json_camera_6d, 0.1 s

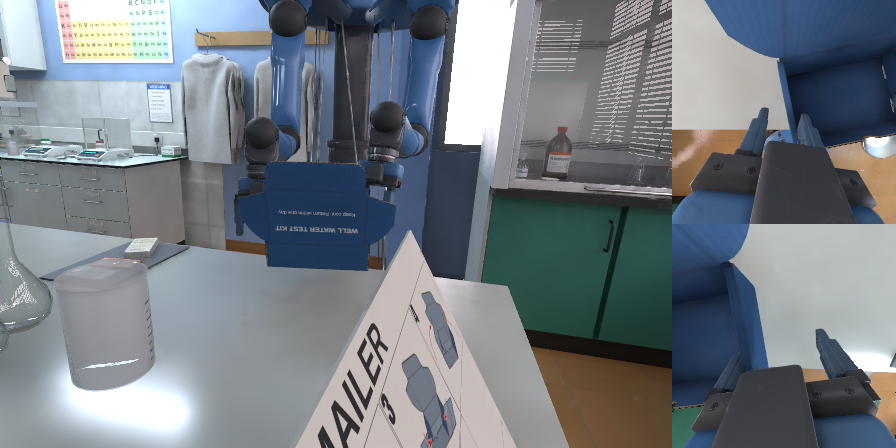R -176 16 920, -3 99 12, -100 -4 3, 87. L 84 -14 880, -14 99 2, -91 -14 39, 44. Base. Camera 1167, 3 -96 -26
{"right": {"position": [-0.176, 0.016, 0.920], "rotation": [-0.031, 0.122, -0.992, -0.999, -0.036, 0.027], "gripper": 0.087}, "left": {"position": [0.084, -0.014, 0.880], "rotation": [-0.386, -0.041, -0.922, -0.912, -0.138, 0.387], "gripper": 0.044}, "base": [0.000, 0.000, 0.000]}

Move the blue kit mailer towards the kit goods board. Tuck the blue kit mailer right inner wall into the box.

{"right": {"position": [-0.176, 0.018, 0.919], "rotation": [-0.028, 0.121, -0.992, -0.999, -0.030, 0.024], "gripper": 0.080}, "left": {"position": [0.090, -0.013, 0.878], "rotation": [-0.396, -0.029, -0.918, -0.911, -0.118, 0.396], "gripper": 0.047}, "base": [0.000, 0.000, 0.000]}
